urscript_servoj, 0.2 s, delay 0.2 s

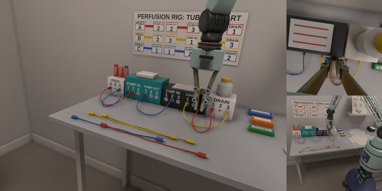R joints 51 43 115 0 21 38, 471 -539 57, 0 -1 -100, -100 -1 0, 11. Torso joints 164. Base. Camera 358 258 343, 42 -85 -32, -89 -45 6
servoj([0.8862, 0.7549, 2.0054, 0.0012, 0.3744, 0.6713])
rq_move(239)
set_torso([0.164])
set_base([0.000, 0.000, 0.0000])

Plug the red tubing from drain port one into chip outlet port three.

servoj([0.8921, 0.7615, 1.9889, -0.0398, 0.3699, 0.7116])
rq_move(254)
set_base([0.000, 0.000, -0.0002])
